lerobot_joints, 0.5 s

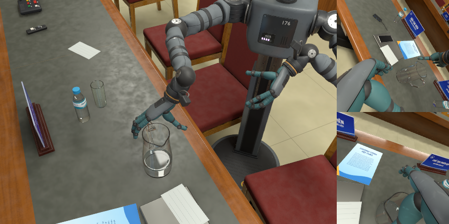R joints 90 39 -91 70 57 -80 101, 612 -275 265, 17 18 -97, 47 -88 -8, 96, tips 15 -36 106, 21 130 107, 4 131 108, -13 131 104, -31 125 83. L joints 52 38 -52 142 42 -78 138, 375 -39 351, 8 -92 -39, -86 -26 43, 96, tips 15 12 123, 21 -106 124, 4 -106 125, -13 -107 122, -28 -104 102. Torso joints 785. Camera 1260 13 1101, -65 -26 -72, -36 93 -1
{"right_j1.pos": 90.2, "right_j2.pos": 38.9, "right_j3.pos": -91.4, "right_j4.pos": 70.0, "right_j5.pos": 56.7, "right_j6.pos": -79.6, "right_j7.pos": 101.3, "right_grip.pos": 100, "right_thumb_x.pos": 15.2, "right_thumb_y.pos": -36.1, "right_thumb_z.pos": 106.4, "right_index_x.pos": 21.0, "right_index_y.pos": 129.7, "right_index_z.pos": 106.9, "right_middle_x.pos": 3.8, "right_middle_y.pos": 130.5, "right_middle_z.pos": 108.0, "right_ring_x.pos": -12.7, "right_ring_y.pos": 130.6, "right_ring_z.pos": 104.1, "right_little_x.pos": -30.7, "right_little_y.pos": 125.2, "right_little_z.pos": 83.2, "left_j1.pos": 51.6, "left_j2.pos": 38.5, "left_j3.pos": -51.7, "left_j4.pos": 142.5, "left_j5.pos": 42.1, "left_j6.pos": -78.3, "left_j7.pos": 137.8, "left_grip.pos": 100, "left_thumb_x.pos": 15.0, "left_thumb_y.pos": 12.0, "left_thumb_z.pos": 123.1, "left_index_x.pos": 21.1, "left_index_y.pos": -105.6, "left_index_z.pos": 124.2, "left_middle_x.pos": 4.0, "left_middle_y.pos": -106.2, "left_middle_z.pos": 125.3, "left_ring_x.pos": -12.6, "left_ring_y.pos": -106.9, "left_ring_z.pos": 121.5, "left_little_x.pos": -28.2, "left_little_y.pos": -104.4, "left_little_z.pos": 102.2, "t1.pos": 785.1}

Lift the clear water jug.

{"right_j1.pos": 97.1, "right_j2.pos": 34.3, "right_j3.pos": -101.7, "right_j4.pos": 64.0, "right_j5.pos": 62.4, "right_j6.pos": -91.3, "right_j7.pos": 109.0, "right_grip.pos": 100, "right_thumb_x.pos": 15.2, "right_thumb_y.pos": -36.1, "right_thumb_z.pos": 106.3, "right_index_x.pos": 21.0, "right_index_y.pos": 130.0, "right_index_z.pos": 107.0, "right_middle_x.pos": 3.8, "right_middle_y.pos": 130.3, "right_middle_z.pos": 108.5, "right_ring_x.pos": -12.6, "right_ring_y.pos": 131.3, "right_ring_z.pos": 104.4, "right_little_x.pos": -30.8, "right_little_y.pos": 124.7, "right_little_z.pos": 83.6, "left_j1.pos": 52.0, "left_j2.pos": 38.4, "left_j3.pos": -51.6, "left_j4.pos": 142.4, "left_j5.pos": 42.5, "left_j6.pos": -78.5, "left_j7.pos": 137.9, "left_grip.pos": 100, "left_thumb_x.pos": 15.0, "left_thumb_y.pos": 12.0, "left_thumb_z.pos": 123.1, "left_index_x.pos": 21.1, "left_index_y.pos": -105.6, "left_index_z.pos": 124.2, "left_middle_x.pos": 4.0, "left_middle_y.pos": -106.2, "left_middle_z.pos": 125.3, "left_ring_x.pos": -12.6, "left_ring_y.pos": -106.9, "left_ring_z.pos": 121.5, "left_little_x.pos": -28.2, "left_little_y.pos": -104.4, "left_little_z.pos": 102.2, "t1.pos": 783.3}
